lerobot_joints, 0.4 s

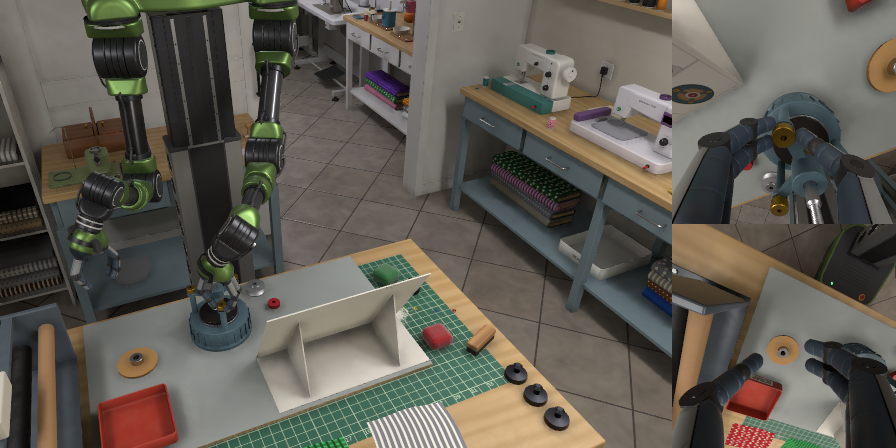R joints 21 3 122 -25 -92 -147, 451 -410 1085, -1 0 -100, -47 88 1, 45, tips 0 -32 145, 12 30 146, -12 30 146. L joints -30 40 51 39 -93 87, 580 -142 1003, 1 1 -100, -55 -83 -1, 21, tips 0 20 146, 12 -17 146, -12 -18 147. Torso joints 780. Base. Camera 1696 -336 1971, -76 35 -55, 42 91 0
{"right_j1.pos": 20.6, "right_j2.pos": 2.7, "right_j3.pos": 121.6, "right_j4.pos": -25.3, "right_j5.pos": -92.3, "right_j6.pos": -146.9, "right_grip.pos": 36, "right_thumb_x.pos": 0.0, "right_thumb_y.pos": -31.6, "right_thumb_z.pos": 145.3, "right_index_x.pos": 11.5, "right_index_y.pos": 30.4, "right_index_z.pos": 146.3, "right_middle_x.pos": -11.5, "right_middle_y.pos": 30.4, "right_middle_z.pos": 146.3, "left_j1.pos": -29.7, "left_j2.pos": 40.3, "left_j3.pos": 50.8, "left_j4.pos": 39.2, "left_j5.pos": -92.9, "left_j6.pos": 87.3, "left_grip.pos": 16, "left_thumb_x.pos": 0.0, "left_thumb_y.pos": 20.4, "left_thumb_z.pos": 145.8, "left_index_x.pos": 11.5, "left_index_y.pos": -17.3, "left_index_z.pos": 146.5, "left_middle_x.pos": -11.5, "left_middle_y.pos": -17.5, "left_middle_z.pos": 146.8, "t1.pos": 779.7, "forward.pos": 0.0, "left.pos": 0.0, "turn_left.pos": 0.0}

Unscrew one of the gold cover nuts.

{"right_j1.pos": 20.5, "right_j2.pos": 2.6, "right_j3.pos": 121.8, "right_j4.pos": -25.3, "right_j5.pos": -92.4, "right_j6.pos": -146.9, "right_grip.pos": 36, "right_thumb_x.pos": 0.0, "right_thumb_y.pos": -31.8, "right_thumb_z.pos": 145.3, "right_index_x.pos": 11.5, "right_index_y.pos": 30.5, "right_index_z.pos": 146.0, "right_middle_x.pos": -11.5, "right_middle_y.pos": 30.5, "right_middle_z.pos": 146.0, "left_j1.pos": -29.5, "left_j2.pos": 40.0, "left_j3.pos": 51.3, "left_j4.pos": 40.1, "left_j5.pos": -93.0, "left_j6.pos": 88.2, "left_grip.pos": 1, "left_thumb_x.pos": 0.0, "left_thumb_y.pos": 10.3, "left_thumb_z.pos": 141.7, "left_index_x.pos": 11.5, "left_index_y.pos": -9.9, "left_index_z.pos": 143.6, "left_middle_x.pos": -11.5, "left_middle_y.pos": -9.3, "left_middle_z.pos": 143.6, "t1.pos": 779.7, "forward.pos": 0.0, "left.pos": -0.2, "turn_left.pos": 0.0}
